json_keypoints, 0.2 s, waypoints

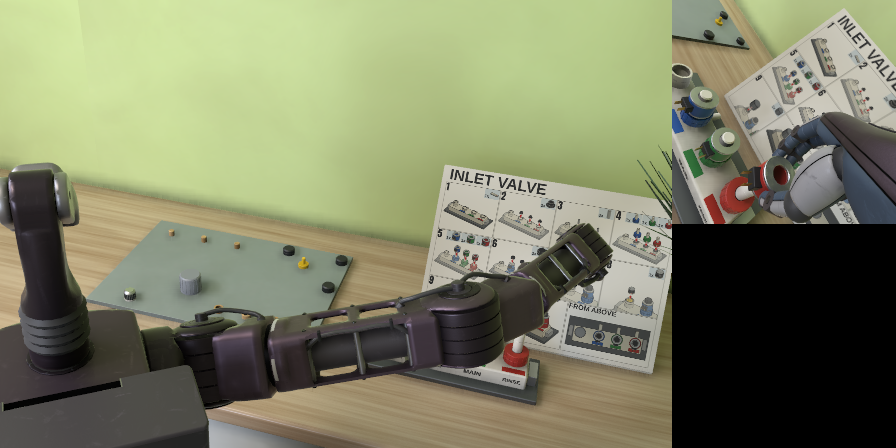R 162 -702 147, 0 0 -100, 98 -20 0, 28, tips 13 18 104, 21 59 105, 6 59 106, -9 35 47, -18 35 43. Base. Camera -636 -28 877, 79 -33 -51, -36 -93 5
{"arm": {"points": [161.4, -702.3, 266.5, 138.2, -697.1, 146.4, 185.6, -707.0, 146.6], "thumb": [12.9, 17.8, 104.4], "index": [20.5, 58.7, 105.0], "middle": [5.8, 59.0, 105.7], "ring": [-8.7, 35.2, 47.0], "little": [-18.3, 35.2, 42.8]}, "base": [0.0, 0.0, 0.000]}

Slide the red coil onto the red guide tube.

{"arm": {"points": [158.8, -705.1, 255.4, 142.3, -701.7, 135.4, 175.1, -708.7, 135.4], "thumb": [14.9, 41.4, 97.3], "index": [18.9, 47.5, 102.1], "middle": [5.2, 45.8, 101.2], "ring": [-8.4, 34.9, 47.2], "little": [-18.0, 35.2, 42.7]}, "base": [0.1, 0.1, 0.000]}
